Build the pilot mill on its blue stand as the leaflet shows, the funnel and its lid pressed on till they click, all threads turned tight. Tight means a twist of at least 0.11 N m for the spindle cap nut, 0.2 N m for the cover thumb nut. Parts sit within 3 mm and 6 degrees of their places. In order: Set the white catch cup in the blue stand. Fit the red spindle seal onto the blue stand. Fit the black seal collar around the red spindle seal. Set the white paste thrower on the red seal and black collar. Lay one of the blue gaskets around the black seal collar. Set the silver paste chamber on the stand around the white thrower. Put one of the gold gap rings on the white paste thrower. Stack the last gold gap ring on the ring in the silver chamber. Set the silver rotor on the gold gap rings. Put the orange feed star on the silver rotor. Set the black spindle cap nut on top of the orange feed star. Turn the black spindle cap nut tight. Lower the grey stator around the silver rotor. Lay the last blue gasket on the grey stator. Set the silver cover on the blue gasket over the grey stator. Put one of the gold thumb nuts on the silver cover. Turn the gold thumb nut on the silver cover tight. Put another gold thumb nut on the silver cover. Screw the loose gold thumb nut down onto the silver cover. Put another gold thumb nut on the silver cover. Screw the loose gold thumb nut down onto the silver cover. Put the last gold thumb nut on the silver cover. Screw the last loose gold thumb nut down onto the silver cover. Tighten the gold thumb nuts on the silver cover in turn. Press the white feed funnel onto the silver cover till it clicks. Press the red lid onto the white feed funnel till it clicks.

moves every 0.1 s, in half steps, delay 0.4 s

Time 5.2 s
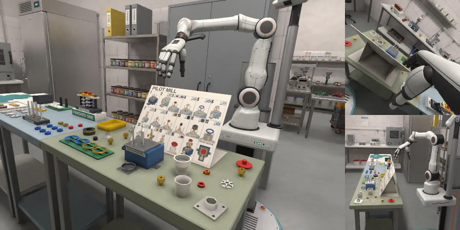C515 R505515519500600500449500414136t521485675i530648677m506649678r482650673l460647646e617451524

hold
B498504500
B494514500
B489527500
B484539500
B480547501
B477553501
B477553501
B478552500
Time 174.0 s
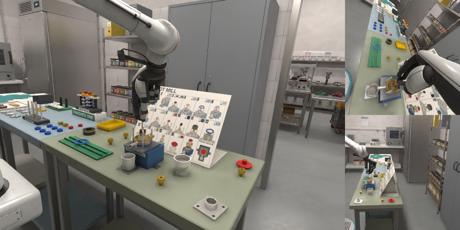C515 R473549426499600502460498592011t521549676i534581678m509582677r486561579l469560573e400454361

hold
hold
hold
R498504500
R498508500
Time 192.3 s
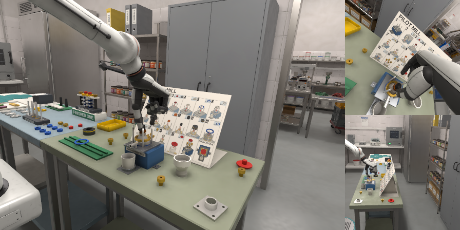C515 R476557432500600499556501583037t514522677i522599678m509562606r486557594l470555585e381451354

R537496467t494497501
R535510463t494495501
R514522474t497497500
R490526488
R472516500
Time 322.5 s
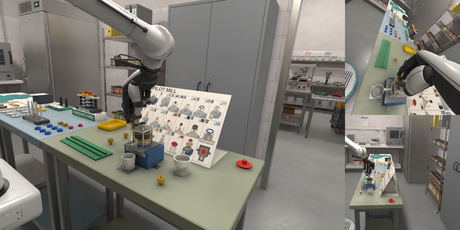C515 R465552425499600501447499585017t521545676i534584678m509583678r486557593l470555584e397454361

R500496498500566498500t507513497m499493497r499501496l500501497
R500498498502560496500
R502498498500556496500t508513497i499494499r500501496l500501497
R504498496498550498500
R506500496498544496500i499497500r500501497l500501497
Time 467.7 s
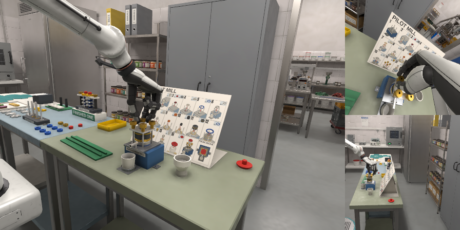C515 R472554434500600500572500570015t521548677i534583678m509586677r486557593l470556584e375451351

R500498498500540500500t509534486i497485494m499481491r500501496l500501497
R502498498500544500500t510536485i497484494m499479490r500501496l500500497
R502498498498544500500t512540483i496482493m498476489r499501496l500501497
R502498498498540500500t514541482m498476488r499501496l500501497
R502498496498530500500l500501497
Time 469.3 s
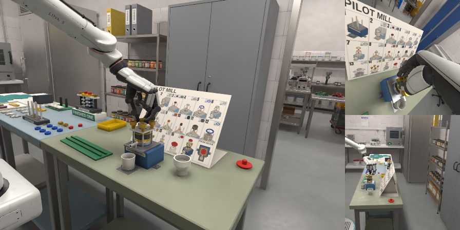C515 R471554434500600500599500514016t516548676i534582677m508588679r486559580l469559572e377451352

R500498496502460500500t500498499m500499500
R500498498502462500500m500498500
R502498498502462500500i500499500
R502498498502464500500
R502498498502472500500
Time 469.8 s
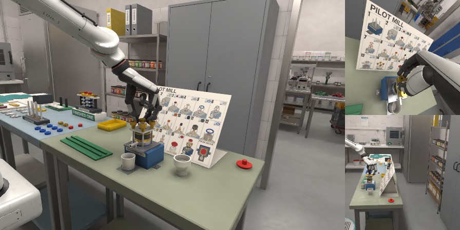C515 R471554434499600499590501544023t515545676i535586677m508592678r486559580l469559572e375451350

R500498498502480500500t502497502i499502501m501498500r500499503l500499503
R502498498502488500500t504501501i499498501m501494499r500498514l501496512
R502498498502494500500t503502501m500494499
R500500498t502504500i500496500m500499499
Rt501499500
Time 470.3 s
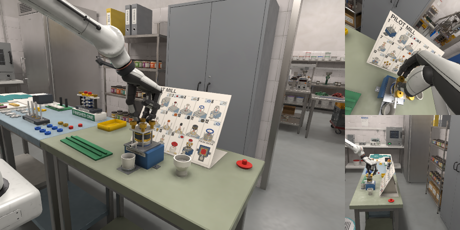C515 R471554434499600499572501570021t517545675i535586677m508590678r486559580l469559572e375451350

R500500498500504500500t502515495i498493497m499491496r500501498l501501499
R500498498500510500500t504530489i497486494m499483493r500500496l501501496
R498498498500518500500i497486495r500500496
R498498498500528498500r500500496l501501496
R498498498500534498500r500500496l501501497
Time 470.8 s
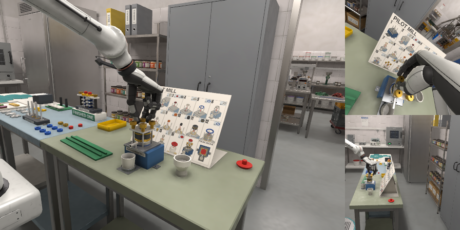C515 R471554434499600500569501572018t521546676i534584678m509587678r486557594l470555584e375451351

R500498498500536500500t505531488i497485494m499482492r500500496l500501497
R500498498498538500500t507535486i497484494m498480491r500501496l500501497
R500498498498542500500t509539483i496483493m498477489r500501496l500501497
R500498498500546500500t510537484m499478490r499501496l500501497
R502498498500542500500t512530489i497487495m500481492r499501496l500501497
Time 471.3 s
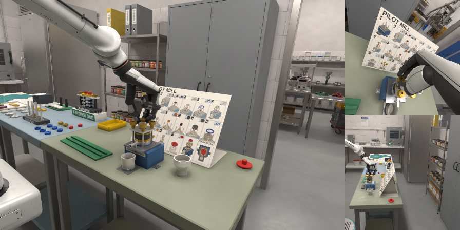C515 R471554434500600500584500554013t518549675i534582677m509586678r486557587l470557578e374451349

R502498496498536500500t514532488i497487495m499479491l500501497
R502498496498526500500t516536485i496485494m498477489r500502498l500501498
Rt516538483i496485493m498476488
Rr500502499
Rt517538483
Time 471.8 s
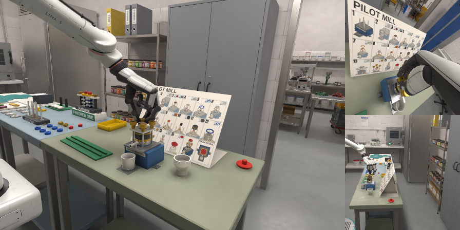C515 R471554434500600500598500519012t513550675i534580677m509587678r486559581l469559573e376451351

Rt515533487i496487495m501480491
Rt506514496i498494498m501491497
Rt500499500i499500500m499500500r500499500
R502498494500498502500t500499500i500501500m499501500
R500500494500494502500t500499500i500502500m499501500
R500502494500482500500t501499500m500502500
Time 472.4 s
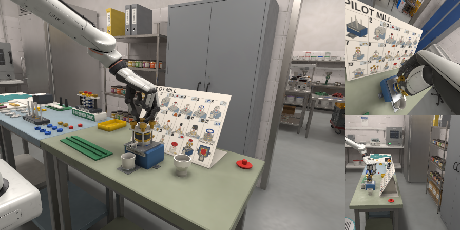C515 R471554434500600499599500512011t514551675i534580676m507586678r486561579l469560572e377451352

R500500496500470500500t500498499i500501499m500503499
R498498496500464502500
R498498496500460502500m500501500
R500498498502460500500m500499500
R500498498502460500500i499499499
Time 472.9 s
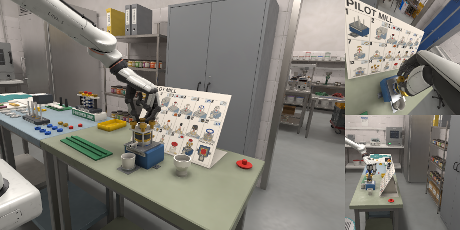C515 R472554434500600499598500519017t513547675i535583677m507588678r486560579l469560572e377451352

R500498496502462500500m500499500
R502498496502464500500t500500501i499499500
R502498498502470500500t499500501i499498500
R500498498502478500500t507497502i499504501m502500500r500498510l501496509
R500500498502486500500t507510498i499498500m502494498r500498512l501496511
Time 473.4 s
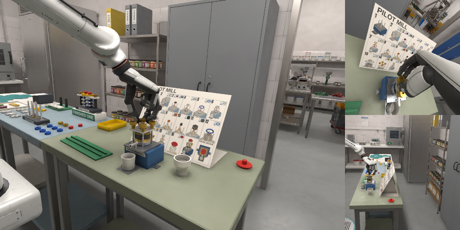C515 R471554434500600499585501553020t514546674i535585676m507589677r486560579l469560572e374451350

R502500498502492500500t507525492i498490497m501487495r499499506l501498506
Rt506539484i497481493m499480491r499501497l501501498
hold
R500498500500504500500t505537484i497483494m499481492r500501496l501501497
R500498500500510500500t505537484r500501496l500501497
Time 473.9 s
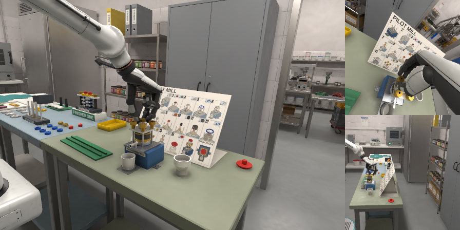C515 R471554434500600499570500572019t520547675i533587677m509588677r486558588l470556580e375451351

R500498500500518500500r500501496l500501497
R500498500500526500500r500501496l500501497
R500498500500532500500t506532487i498486495m500484493r500501497l500501497
R500498500500536500500t506525491i498489496m500487494r500501497
R502500498500538500500r499502498l500501499
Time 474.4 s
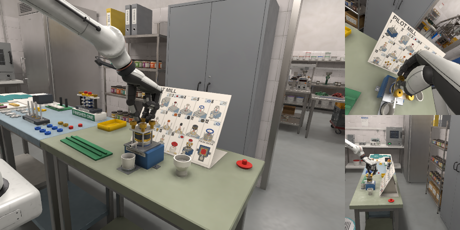C515 R471554434500600500571500570013t520550675i533584677m508585677r486559584l470557576e375451350

R502500498498542500500t508525491
R500500498498544500500t509527490m499484493
R502498498500544500500t509526491
R502498498500540500500t510527490
R502498498498526500500t512531488i497488496m500482492
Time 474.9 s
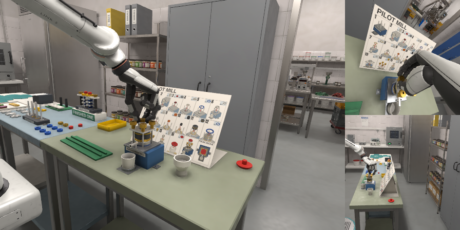C515 R471554434500600500589500546014t517550675i534583677m509587677r486560579l469559572e374451349

R502498496498512500500t514535486i497486495m500480491
Rt515537484i497486494m499478489
Rt516537484
Rt515535485m499479490
Rt508517495i498494498m501490496
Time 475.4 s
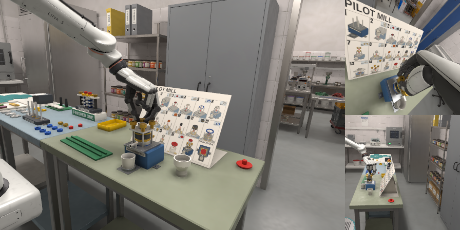C515 R471554434500600500599500513012t514551674i534582676m508587678r485561579l468560572e377451352

R502496496t500499500i500500501m501500500
Rt500499500i500501500m500501500
Rt500499500i500502500m500501500
R500498496t501499500m500502500
hold
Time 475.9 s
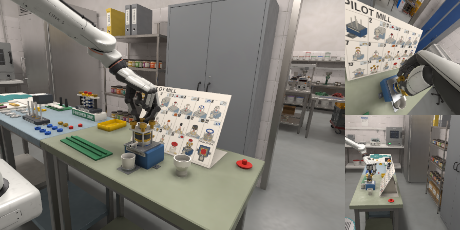C515 R471554434500600500599500512012t513550674i534581676m508587678r485561579l468560572e377451352

R500498498
R500496498
R500486498i499499499
R500476496i499500499m500502500
R500476488500498500500t500499500i499501499r501500500l499500500
R504484476500494500500t501497500i500503500m500501500r501499502l500499502
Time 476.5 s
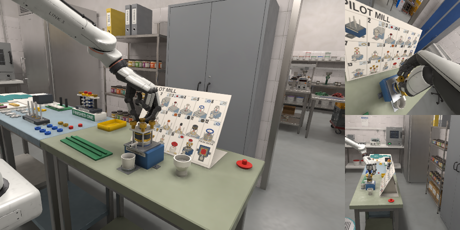C515 R471554434500600500599500511018t514547675i535585677m508589678r485561579l468560572e377451352

R507492458500492500500t504496501i500504501r501498506l501497504
R511496442500488500500t506496502i500504502r500497510l502497508
R511498438500486500500l501499504
R509500446500488500500t503499501i500502501r499499503l501500502
R505508464500492500500r500500503l501500502
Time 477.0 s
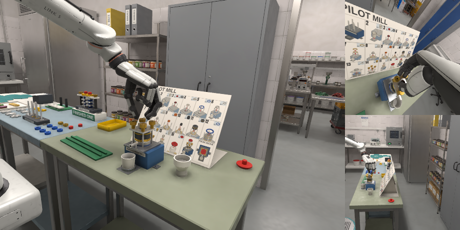C515 R472549430500600499599500514022t514545675i534586676m508591678r486560580l468559573e375451350

R502520482t501500500i500501500r500500503l500500504
R502524492t501500500r500500503l500500502
R500520498t501501500i500499500r500500503l501499504
R500510500t501505500i500495500m500495500
R500502500500498500500
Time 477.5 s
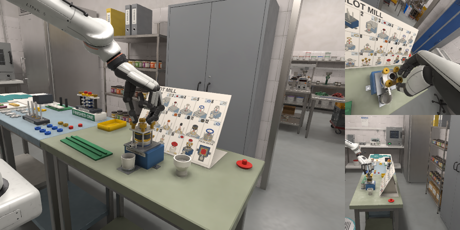C515 R474550417500600500597500524027t520542677i534590678m508591678r486557590l470556580e367452344

Rt500505500i500495500m500495500
Rt500504500i500498500m501500500
R500500500500506500500t500501500m500499500
R500500500500512500500t501517494i498491497m500491496r500500497l500500498
R498500500500520500500t503533487i497484494m499483493r500500496l500500496
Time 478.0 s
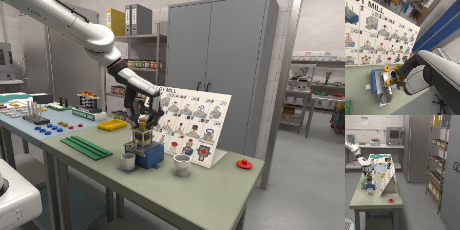C515 R474554417499600500597501525019t522546677i534587678m508588678r486557594l470555585e368452345

R500500500500532500500t505542481i496480492m499479490r500500496l501500496
R500498500498538500500t505536485i497482493m499481491r500500496l501501496
R500498498498540500500t507539482i497481492m499479490r500500496l501501496
R500498498500542500500t507536484i497483493m499480490r500500496
R500498498500542500500t507529488i497488495m499484492r499501496l500501497
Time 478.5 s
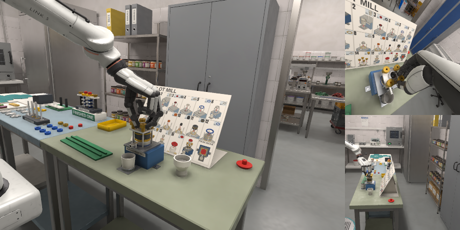C515 R474554417499600500599501513014t521550676i534584678m509587678r486557591l470556582e369452345

R502498498498540500500t508526490i496489496m499484493r499501496l500501497
R502498498498538502500t509531488i496487495m498482492r500501496l500501497
R500496498500526502500t510535485i496485494m498481491r500501497l500501497
Rt511539482i496482493m499479490r500502497
Rl500501498
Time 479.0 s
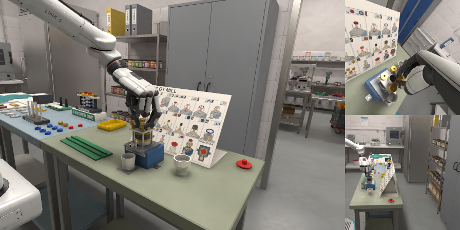C515 R474554417500600500596500474013t518551675i535583677m509587678r486558584l470557576e375451350

Rr499502499l500501499
Rt511537484i495483493
Rt505518494i497492497m499490496
Rt499500500i501500500m499500500r501499500l500499500
R500498496500496500500t500499500i500501500m500501500
R500500496500494500500t501499500i500502500m501502500
R498500498500484500500t501499500i500502500m501502500
R498500498500472500500i500502500m500502500
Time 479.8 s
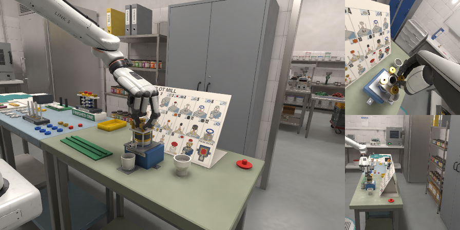C515 R474554417500600500591500459013t518551675i535583677m509587677r485560580l469559572e379451354

R500498496500456500500t500499499m500502500
R500498498500438500500m500501500
R500498498500436500500t500500499m500499500
R500496498502450500500m500498500
R500496498502466500500t500499501r500499502l501500502
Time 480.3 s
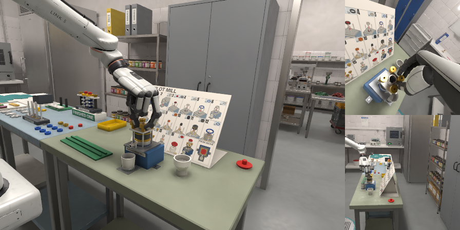C515 R474554417500600499596500471019t518547676i535586677m509590678r487559580l468558572e377451352

R500498498502480498500t503500501i498499500m500499499r499498513l502497512
R500500498502488498500t504513497i497493498m499493497r499499510l502498509
Rt505529490i497485495m499486494r499501503l501500503
Rt505538484i497480493m499482492r500500496l501501496
Rt505537484r500500496
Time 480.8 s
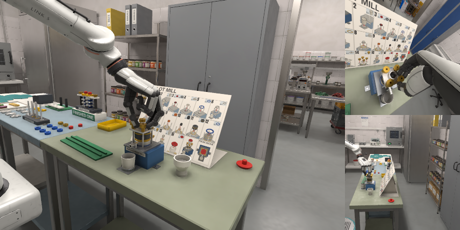C515 R474554417499600499598501519020t518546675i535587677m509589678r487559580l469558573e369452346

R500498500500504500500t505538484i496480493m499483493r500501496l500501497
R500498500500510500500r500501496l500501497
R500498500500520502500r500501496l500501497
R500498500500532502500m500483492r500501496l500501497
R502498500500540500500
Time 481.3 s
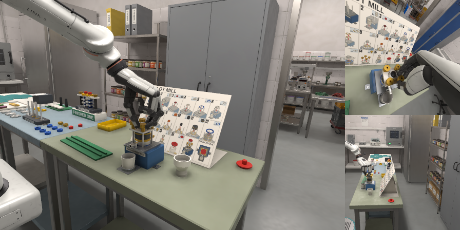C515 R474554417500600500597500524013t521550675i534584677m508585676r486558586l470557578e368452345

R502498500500542500500r499502498l500501498
R500498500498542500500
R500498498498542500500
R500498498498540502500
R500498496500536502500t513537484m499481491r500501499
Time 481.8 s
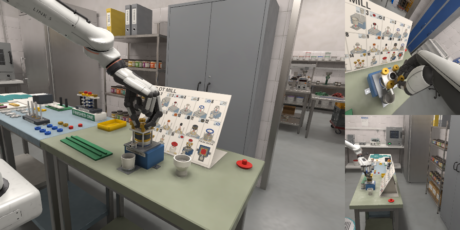C515 R474554417500600500600500501012t518550675i534583677m508585677r486559581l469559573e371452347

R500498496500526502500
R498498496498512502500
Rt515537484
hold
Rt515535485i496484493
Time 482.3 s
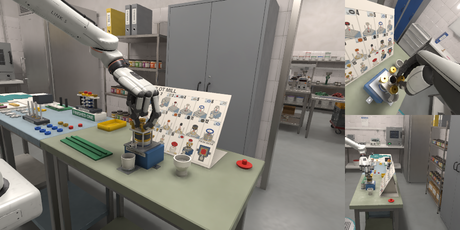C515 R475554418500600500593500464011t514551675i534581677m508586677r485561580l469559572e378451353

Rt507518494i498492497m500491496
R498496494t499500500i499500500m500500501
Rt500499500i500501500m500501500
Rt500499500i500501500m500501500
R498498496t500499499i500501499m500502499
Rt500499500
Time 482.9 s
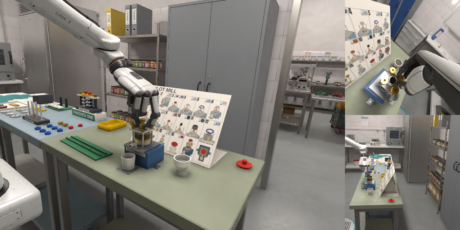C515 R474554418500600499592500460012t514551675i535581677m507586677r486561579l469559572e379451355

Rt500499500m500501500
Ri499500500m500499500
R500498500m500498500
R500496500
R498484498
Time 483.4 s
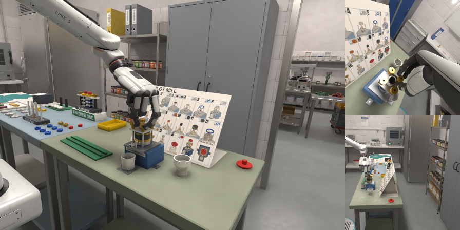C515 R474554417499600499591500459018t514547675i535586677m507589677r486561579l469559572e379451354

R498470498t500499500r501500500l499500500
R500470500500490500500t503496501i499503500m501502501r501498505l500498504
R502484504500476500500t505496501i499504500m501503500
R504494504500460500500t505496501i500504501m501503501r499497509l502497508
R506496506500448500500t504498501r499498507l501499505
R506498506502442498500r499500505l501500504
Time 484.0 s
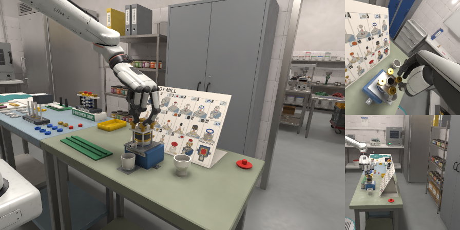C515 R474549417499600499592500460018t514546675i534586677m507587677r486561580l468559572e378451353

R506500508502440498500r500500503l501500502
R506498506502442500500t501500500r500500503l500500502
R506498506502450500500i500501500l500500503
R506498504502456498500r500499502l500500502
R506498504502460498500
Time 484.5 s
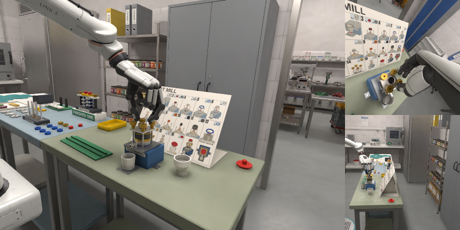C515 R476549419499600499600501504027t520542677i534590678m509591678r486558590l469556581e372451348

R506498504502462500500r500500501l501499501
R506500504502462500500
R504500504502462500500
R504498504502462500500
R506500504502460500500
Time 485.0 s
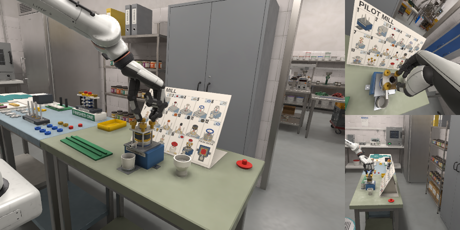C515 R477548421500600499588501547027t521542676i534591678m509591678r486557594l469556584e369452347

R506500504502458502500
R506500506502454502500
R506500508502450502500
R506500508502444502500
R506500508502440502500
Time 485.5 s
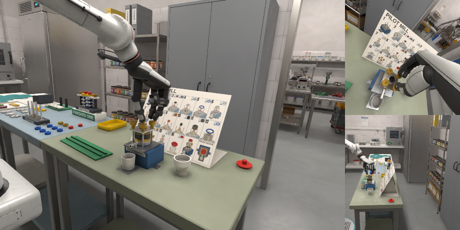C515 R479548423501600499565500576027t521542676i534591678m509591678r486557594l470555585e373451350

R508502508500440502500
R508502508500442502500
R506502506500444502500
R504504506500450504500
R502512504500466504500
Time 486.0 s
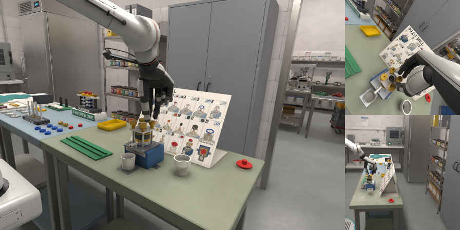C515 R480548425501600500518500598027t521542676i534591678m509591678r486557594l470555585e386452356

R500520502500482502500
R498522500
R498518498t500503500i500496500m500496500
R498510498500500502500t500505500i500495500m500495500
R498502500500498500500i500495500m500495500
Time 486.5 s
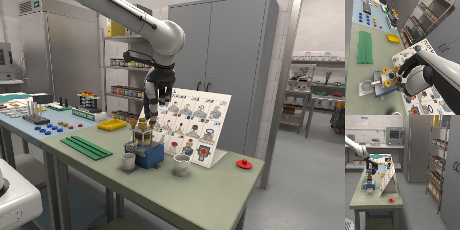C515 R482550427500600501474500597027t521542676i534591678m509591678r486557594l470555585e403455362

Rt500504500i500495500m500495500
R498498500500502500500t500499500i500495500m500495500
R498500498500508500500i500495500m500499500
R498500498500516500500t501511497i499496498m500495497r500500499l500500499
R498500498500526500500t503529491i497490496m500488494r500500496l500501497
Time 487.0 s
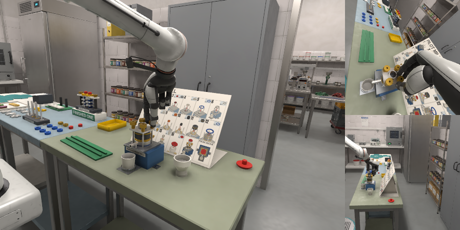C515 R482553427500600500472499596019t521545677i534586678m509586678r486557594l470555585e405456363

R498498498500536500500t505542483i496483493m499481490l501500496
R498498498500542498500t506543481i496481492m499479489r500500496l501501496
R498498500500542498500t506543481i496480492m498478489r500500496l501501496
R498498500500542498500r500500496
R498498500500542498500r500501496l500501497
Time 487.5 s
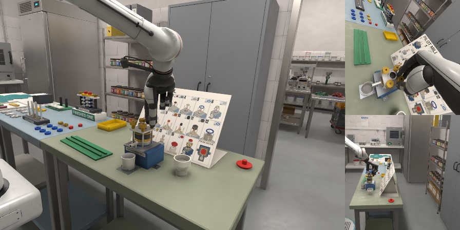C515 R482554427499600500488500599014t521547676i534582678m509584678r486557592l470556583e402455362

R498498500500538498500r500501496l500501497
R500498500500532498500
R500496500500518498500t509541482r500501496l500501497
hold
hold
